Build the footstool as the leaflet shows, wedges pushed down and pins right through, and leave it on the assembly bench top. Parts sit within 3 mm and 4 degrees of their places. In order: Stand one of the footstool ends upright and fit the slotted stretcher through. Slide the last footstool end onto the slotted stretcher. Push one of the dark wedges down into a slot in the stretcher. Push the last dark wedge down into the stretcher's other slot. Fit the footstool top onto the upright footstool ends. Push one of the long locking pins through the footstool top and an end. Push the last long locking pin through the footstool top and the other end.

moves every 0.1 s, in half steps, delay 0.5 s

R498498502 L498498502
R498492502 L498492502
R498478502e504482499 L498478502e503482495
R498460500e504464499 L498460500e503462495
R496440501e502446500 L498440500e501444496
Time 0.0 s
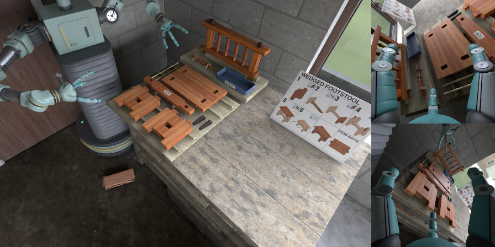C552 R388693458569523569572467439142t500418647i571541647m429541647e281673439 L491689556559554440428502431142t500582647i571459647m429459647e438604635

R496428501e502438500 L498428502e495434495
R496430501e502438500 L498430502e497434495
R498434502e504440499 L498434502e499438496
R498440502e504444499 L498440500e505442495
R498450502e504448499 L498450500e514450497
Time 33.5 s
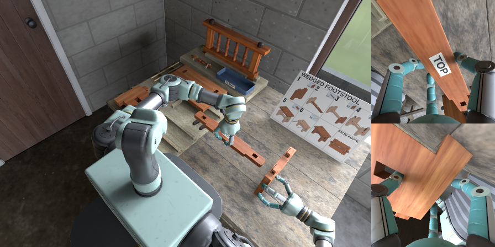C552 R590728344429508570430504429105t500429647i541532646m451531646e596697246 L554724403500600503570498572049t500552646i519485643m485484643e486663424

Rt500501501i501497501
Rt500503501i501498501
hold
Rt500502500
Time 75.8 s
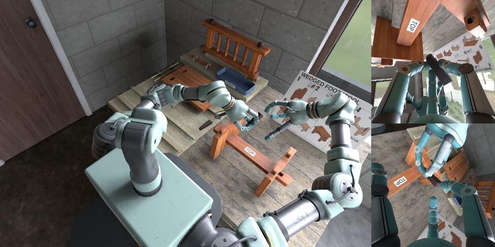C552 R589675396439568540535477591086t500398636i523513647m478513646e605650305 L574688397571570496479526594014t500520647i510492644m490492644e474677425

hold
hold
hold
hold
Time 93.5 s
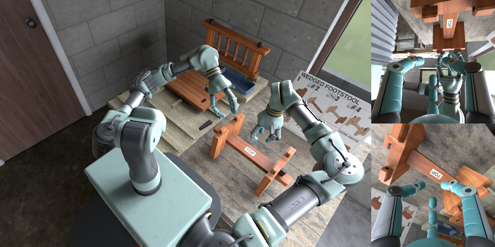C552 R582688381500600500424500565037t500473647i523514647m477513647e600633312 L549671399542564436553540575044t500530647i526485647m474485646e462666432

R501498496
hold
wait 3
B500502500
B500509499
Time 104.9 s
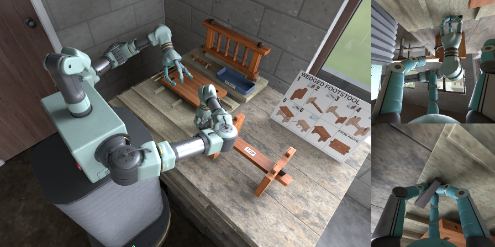C552 R530744438500600500431500572013t500480647i509509644m491509644e539674369 L497684458535564432561540569088t500603635i523487647m477487647e414678500

hold
R497486497
R497458497t500514494i499490498m500490498
R497426497501492504500
R494398499504480507500
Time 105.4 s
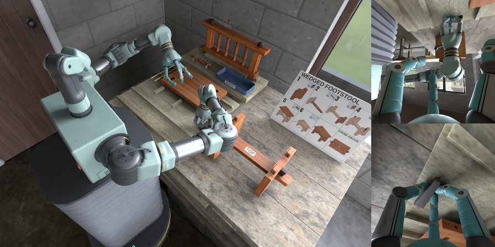C552 R530744439500600500431500572013t500480647i509508644m491508644e539674369 L497684459535564432561540569088t500603635i523487647m477487647e414678500

R489394498507464513500i500490497
R487404499510452516500
R485420497510444518500
R485432497512440518500
R485436499514438519500
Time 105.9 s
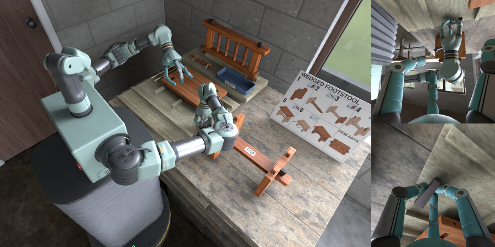C552 R530738439499600500429499571014t500479647i509508645m490508645e540669368 L497684459535564432561540569088t500603635i523487647m477487647e414678500

R484438500518434518500
R484442500520436518500
R484450500520440516500t500515493i501490498m499490498
R484452500522440516500
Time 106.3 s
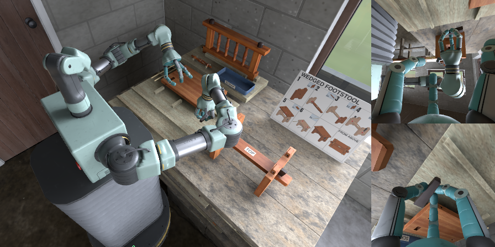C552 R528724439491600504415490552014t500479647i509507644m490508645e541662366 L497683459535564432561540569088t500603635i523487647m477487647e414678500

R484454500524438517500
R483456498526436517500
R483462498528440514500
R483466498530442514500
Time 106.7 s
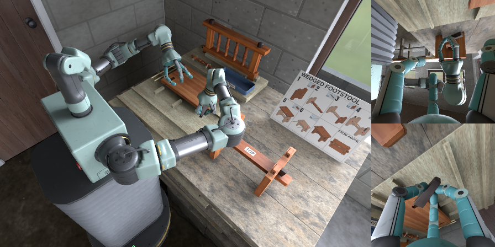C552 R525715439479598508404478519014t500479647i509507644m490508645e542658364 L497684459535564432561540569088t500603635i523487647m477487647e414678500

R484470500532442514500
R484472500534440513500
R484476500536442513500
R483480498538444512500
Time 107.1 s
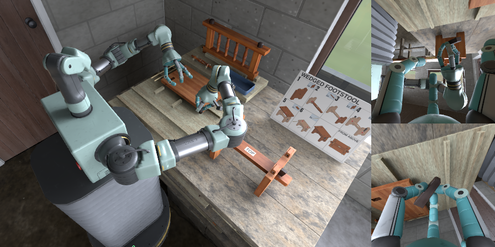C552 R522708439468594511406470485014t500479647i509507645m490508645e542657362 L497684459535564432561540569088t500603635i523487647m477487647e414678500

R483482498539446512500
R483486498541446509500
R484490500543446509500
R484492500545446509500
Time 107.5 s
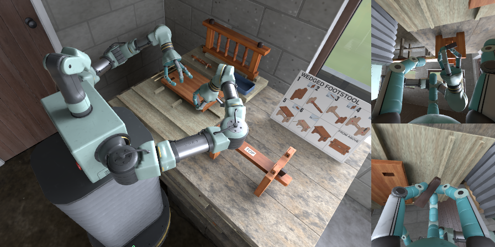C552 R520704440458589515418469452014t500479647i509507645m490508645e543658361 L497684458535564432561540569088t500603635i523487647m477487647e414678500

R484496500543450509500
R484500500547450508500
R479504498553448509500
R479510498557446510500
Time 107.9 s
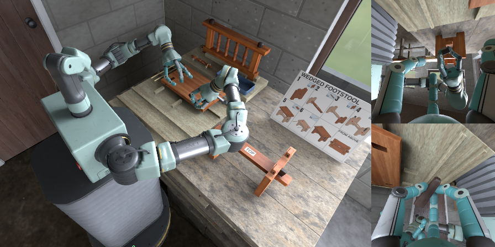C552 R517701440448583518438477425014t500479647i509507645m490508645e544661359 L497684458535564432561540569088t500603635i523487647m477487647e414678500

R479510498555450508500
R485510499544462507500
hold
hold
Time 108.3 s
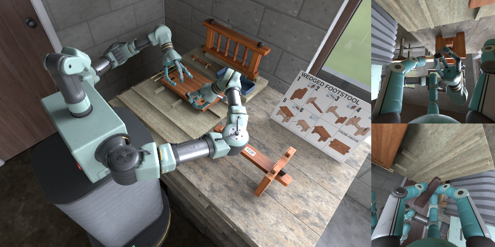C552 R515701440439576522462495408014t500479647i509507645m490508645e544666357 L497684459535564432561540569088t500603635i523487647m477487647e414678500

R498498498506496501500
R498498498502498500500
hold
hold
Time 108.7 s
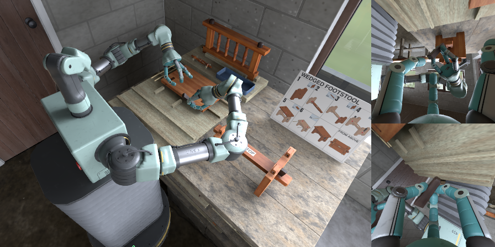C552 R512702441430567525485520403014t500479647i509507645m490508645e544672356 L497684458535564432561540569088t500603635i523487647m477487647e414678500

hold
L506512482498498498500t500499501
L514526468495496497500
L521540456493494497500
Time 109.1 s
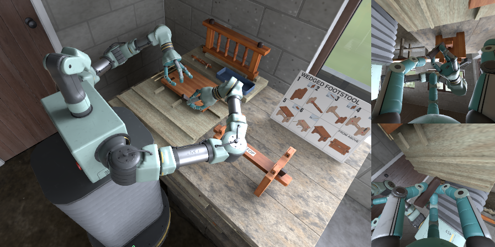C552 R511703441429565525488524404014t500479647i509507645m490508645e544672356 L497684458535564432561540569088t500603635i523487647m477487647e414678500

L522544452493494497500t500499501
L522542452495494497500
L521538456t500499501
L520532459t500498501
L517528466
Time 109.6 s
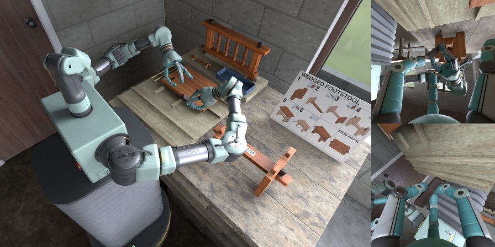C552 R511703441429565525488524404014t500479647i509507645m490508645e544672357 L498686456537563431560540569088t500603636i523487647m477487647e414682499

L511518475
Lt500501499
Lt500502499
hold
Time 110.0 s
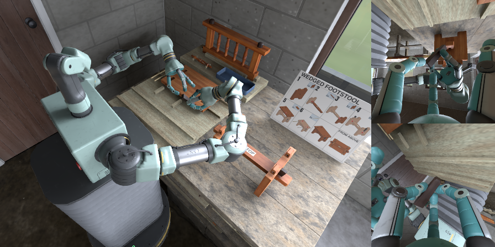C552 R511703441429565525488524404014t500479647i509507645m490508645e544672357 L502692449539561431559541570087t500602637i523487647m477487647e416688497

hold
Lt500498501i492505500m508505500
Li488507497m513507496
Lt500499500i485509492m516509492
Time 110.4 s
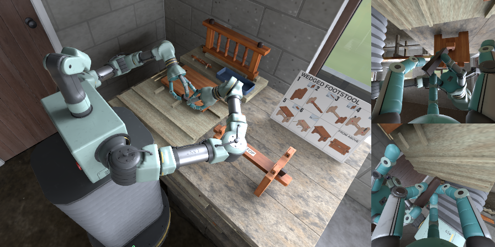C552 R511703441429565525488524404014t500479647i509507645m490508645e544672357 L504696446540561431559541570087t500601637i523487647m477487647e418690496

Lt500501499i485509492m515509492
Rt500514495i493494495m508494495 Lt500502499i485508491m515508491
Li484505491m516506491
R497496497 Li483503491m516504491
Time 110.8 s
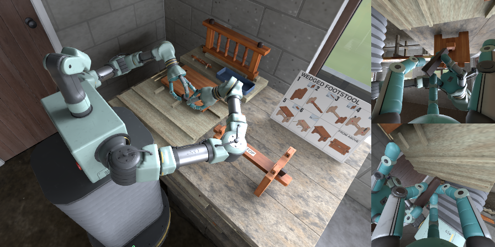C552 R511703441429565525488524404014t500479647i509507645m490508645e544672357 L504696446540561431559541570082t500601637i520489647m480489647e418690496

Rt500513494i496491496 Lt500499500
hold
L500498498
hold
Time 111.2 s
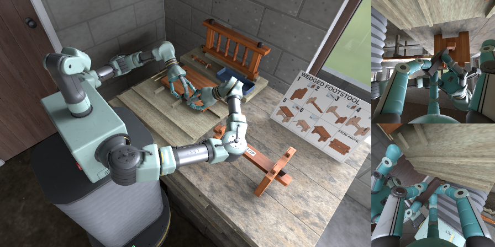C552 R512703441429566525488524404013t500479647i508508644m490507644e544672357 L504696446540561431559541570071t500602636i514496643m487496643e418690496

hold
Rt500507497i498495498m502497498
R499496496t500501500i499500500m500500501
R499494496t500499500i501501500m499501500
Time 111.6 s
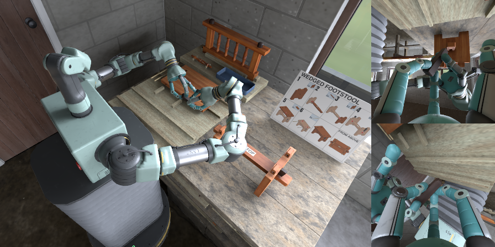C552 R512703441429565525488524404012t500479647i507509644m492507644e544672356 L504696446540560431559541570070t500601637i514496643m487496643e418690496

R503492495t500498500i503501500m497501500
R513484493t500497500i504502500m496502500
R526472488t500493499i510504501m490505501 L498494500
R542454478498504498500t500487498i517507502m484508502 L491480514498498502500
R554438468496508499500i516505502m485506502 L489462525497494505500
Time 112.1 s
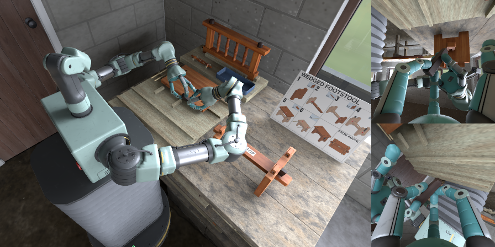C552 R512703441429565525488524404014t500478648i507509644m492508644e544672356 L504696446540561431559541570070t500601636i514496643m487496643e418690496

R558430455491514496500t500497500i512504502 L507456513493482514500
R550428446489522494500t500502500m495502501 L530460489489472523500
R546430439484530493500m497501500 L552468466484464530500
R543430433482536492500m498501500 L563478453483462533500
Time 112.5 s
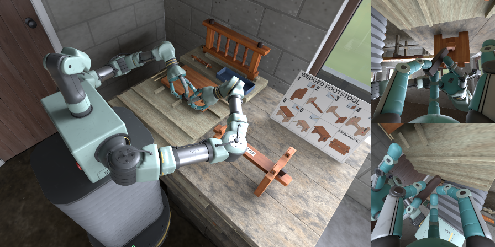C552 R514700440429565525488524404027t500472647i513512644m485511645e544670356 L504696446540561431559541570070t500601636i513496643m487497643e418690496

R544432429480540492500i501500500 L568482448481460533500
R543432425480542492500 L568488448481458533500
R542434423480544492500 L569490450481458533500
R542436421482544494500 L569494450480458531500
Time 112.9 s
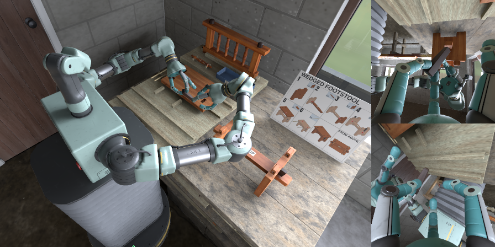C552 R522691434432568527481520404049t500466647i527517647m473516646e546662348 L506690448541561432549548573070t500601636i513496643m487497643e421686496

R544442421482546494500 L568498448480458531500
R544446421485546495500 L568504448478456531500
R544450423485548495500 L568508448478456531500e566510447
R544456423485550495500 L569512450478456529500
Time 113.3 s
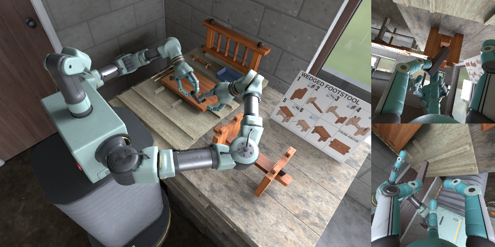C552 R530681423441574533462511408050t500467646i528517647m471517646e548655336 L516688440544562435523562575070t500601636i513496643m487497643e431685491

R544460421487550495500 L567516450478458529500
R544466421487550497500 L567520450477458528500
R546470420489550496500 L565530451479460525500
R546474420491552498500 L561538452480464523500
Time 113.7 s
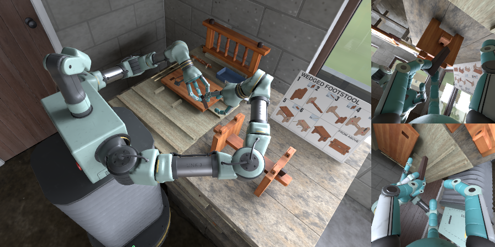C552 R537672411453579539441505420050t500467646i528517647m471517646e547649323 L528688433548563439495571570070t500601636i513496643m487497643e441685484

R547480418493554497500 L552550456485474516500
R544484421494552499500 L541556462492484510500
R532488442496538499500 L525544474
R517492466 L511526485
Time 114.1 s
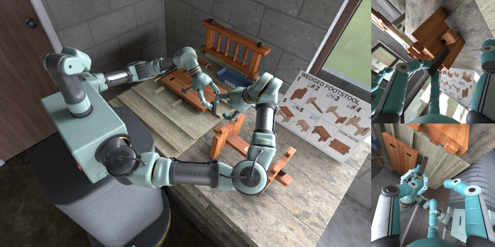C552 R545667399466583545422501438050t500467646i528517647m471517646e545646311 L539691425551564442469576557070t500601636i513496643m487497643e450687476

hold
hold
hold
hold
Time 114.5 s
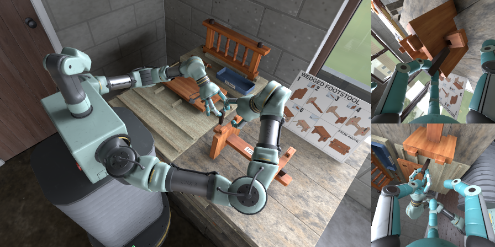C552 R553664387480585549408500462050t500467646i528517647m471517646e541646299 L547699418553565445455576546070t500601636i513496643m487497643e455691468

hold
hold
R494496501 L496496501
R495496503 L495496503
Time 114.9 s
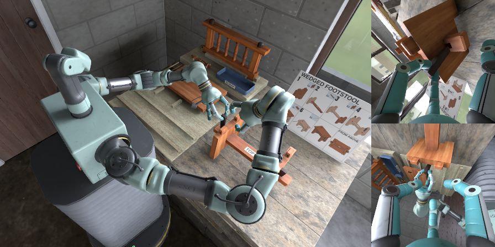C552 R555664384483585550405500468050t500467646i528517647m471517646e541646298 L548701417553565445454576546070t500601636i513496643m487497643e455692468

hold
hold
hold
hold
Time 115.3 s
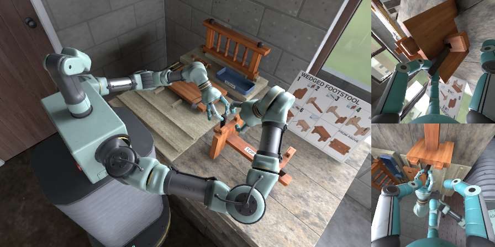C552 R555664384483585550405500468050t500467646i528517647m471517646e541646298 L548701417553565445454576546070t500601636i513496643m487497643e455692467

L503504493502506498500
L508510488505512495500
L509518484507514492500
L509520484507512494500
L504522489
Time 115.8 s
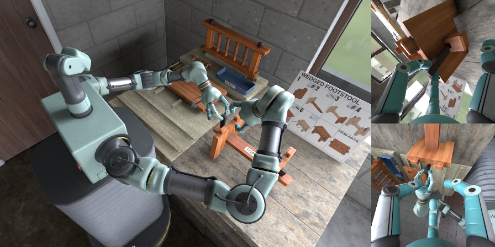C552 R555664384483585549405500468050t500467646i528517647m471517646e541646298 L548701417553565445454576546070t500601636i513496643m487497643e455692468

L501522494502504498500
L500522498
L498522498
hold
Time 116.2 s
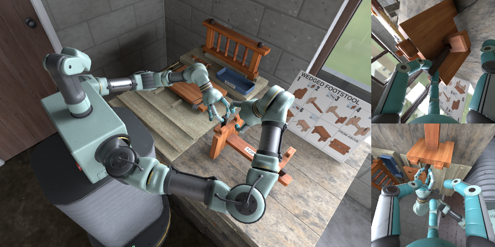C552 R555664384483585549405500468050t500467646i528517647m471517646e541646298 L550704416551565444459576551070t500601636i513496643m487497643e456692466

hold
hold
L498510500
hold
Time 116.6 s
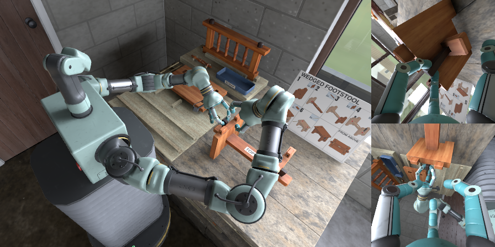C552 R555664384483585549405500468050t500467646i528517647m471517646e541646298 L550707415551564443461576552070t500601636i513496643m487497643e456694465

hold
L498520500
L500532500
L500544500
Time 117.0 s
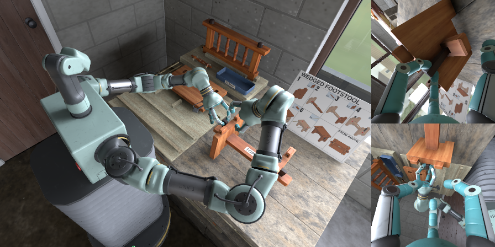C552 R555664384483585550405500468050t500467646i528517647m471517646e541646298 L550707415551564443462576552070t500601636i513495643m486496643e456694465

L500550498
L500550498
L500546498
L500544498
L500542498
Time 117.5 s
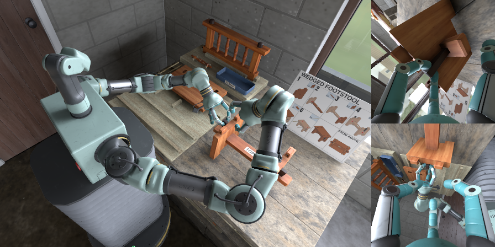C552 R555664384483585549405500468050t500467646i528517647m471517646e541646298 L550709415551564443462577552070t500601636i512494642m486495643e456696464

L500534498
hold
hold
hold
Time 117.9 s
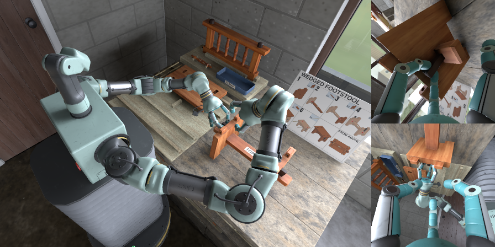C552 R555664384483585549405500468050t500467646i528517647m471517646e541646298 L550715415551564443462577552070t500601636i512494642m486496643e455699463

hold
L498514500
L498516500
hold
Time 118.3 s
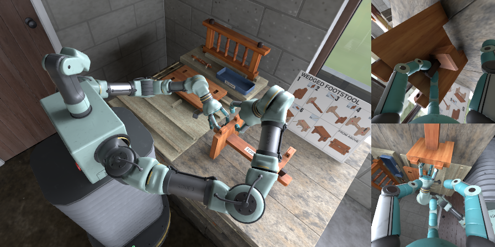C552 R555664384483585550405500468050t500467646i528517647m471517646e541646298 L551718414551564443462577552070t500601636i512494642m486496643e454700463

hold
hold
hold
Lt500501500i507496499m493496499
hold
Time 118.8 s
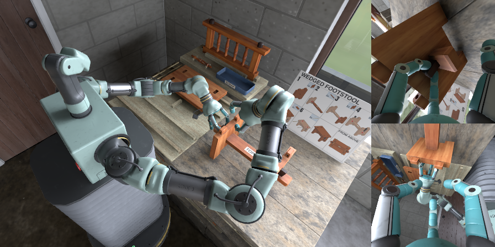C552 R555664384483585550405500468050t500467646i528517647m471517646e541646298 L551719414551564443462577552070t500601636i513494642m486496643e454701463

Li507496498m493496498
Lt500499501i507497500m494496500
Li501499503m500498503
Li495502502m505501502
L496496499t500499500i493503502m507502502
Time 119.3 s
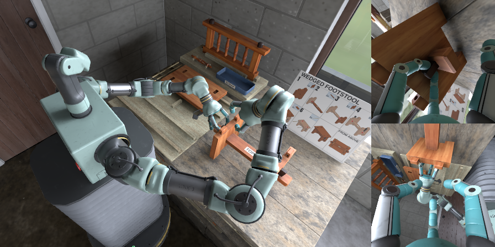C552 R555664384483585549405500468050t500467646i528517647m471517646e541646298 L551721415551565443461576552077t500602636i516491641m483493642e454701462

Lt500499500i496502502m504501502
Li499500503m501499503
Lt500501499
hold
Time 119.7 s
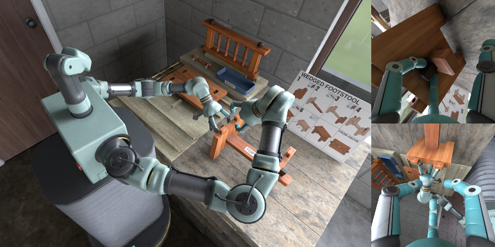C552 R555664384483585549405500468050t500467646i528517647m471517646e541646298 L551721414551565443461576552082t500601637i520489643m480490643e454701462

Li500500501m499499502
Lt500501500m499498502
Lm498498502
Lm498497501
L496494501t500480510i512493500m488493500
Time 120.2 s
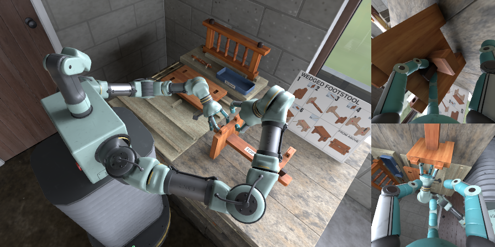C552 R555664385483585549405500468050t500467646i528517647m471517646e541646298 L551721414551565443461576552076t500601636i516490646m484491646e454701462

L485476514t500468510
L469454527m489493500
L448434550504502499500t500482501
L429428569509506496500t500484500
L410436592519510492500t500479500
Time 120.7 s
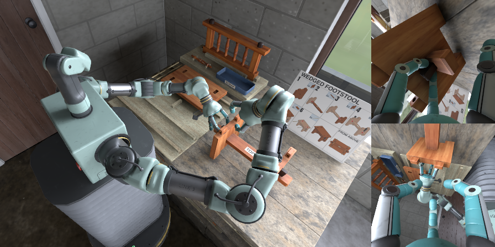C552 R555664385483585549405500468050t500467646i528517647m471517646e541646298 L551721414551565443461576552077t500602637i517490647m484491647e454701462

R495496505 L396452605526516486500t500481500
R499498531 L400468602528518486500t500486500
R501498561 L409480596526518488500t500488500
R503502598 L416486594526518488500t500488500
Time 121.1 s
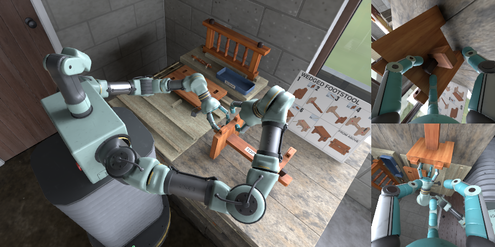C552 R555664384483585550405500468050t500467646i528517647m471517646e541646298 L546715419551565444461576552073t500568646i528483647m472484647e450698469

R504508620 L419492598526518488500
R501514625 L425494596526516488500t500495499i491505497m509505497
R500518619 L430496593525516490500t500497500i500500499m499500500
R497520609 L433498597525516490500t500495499i496503498m504503498
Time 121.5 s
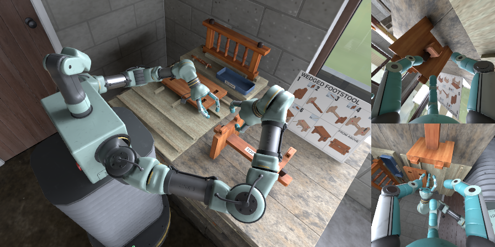C552 R555664386483585550405500468050t500467646i528517647m471517646e542646301 L532708434551568448470571564059t500546647i528483647m472483647e437694483

R498526601 L433502603526518490500t500498500i505498501m496498501
R496534603 L435504602526516490500m497498501
R495542608 L440506599525516492500
R495550606 L443508603525516492500
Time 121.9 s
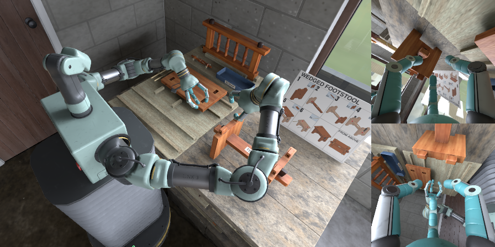C552 R556665404482585549405499467050t500467646i528517647m471517646e546645316 L520707449552572453481563575046t500536646i525485646m475485646e425690492

R495552599502502498500 L444512609525518492500
R494556593 L446514610525518492500
R491558590 L450514607523516493500
R490568592 L452516607523516493500
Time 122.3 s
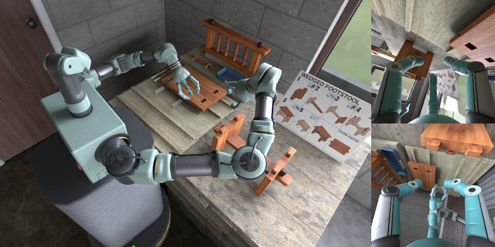C552 R556670420482585549405499467050t500467646i528517647m471517646e547646330 L511707465552575459491552585049t500533646i528484646m473484646e413686498

R490574592 L455518610523516495500
R489576588 L457522612525518494500
R489574580 L459522611523518495500
R489580578 L461524611523518495500
